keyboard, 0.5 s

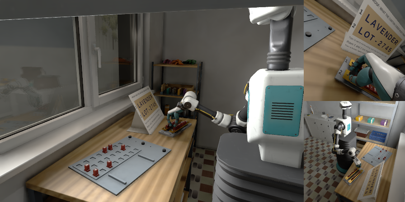R 148 465 1197, 0 100 -1, -81 1 59, 13, tips 15 32 124, 24 59 126, 7 62 125, -10 41 61, -21 40 56. Base. Camera 544, 0 25 97, 100 -2 0

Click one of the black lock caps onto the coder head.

> a1 f7 x13
